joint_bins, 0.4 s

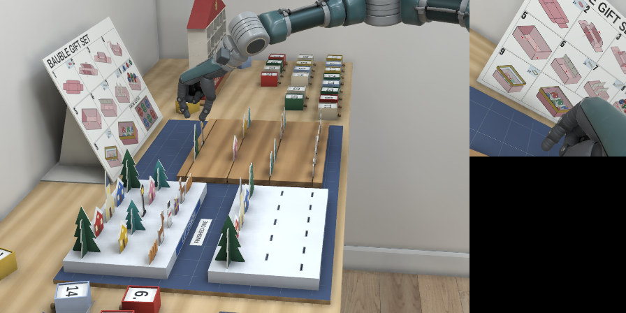R joints 92 38 -101 67 60 -52 56, 757 -234 125, 10 -1 -99, 97 -22 10, 10, tips 15 29 124, 15 64 125, 7 44 74, -10 41 66, -21 40 59. Torso joints 667. Base. Camera 498 1237 654, 11 -91 -39, -99 -11 -2

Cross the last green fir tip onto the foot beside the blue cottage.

128 127 128 127 128 128 128 28 128 128 128 128 128 128 128 128 128 128 128 128 128 128 128 128 128 128 128
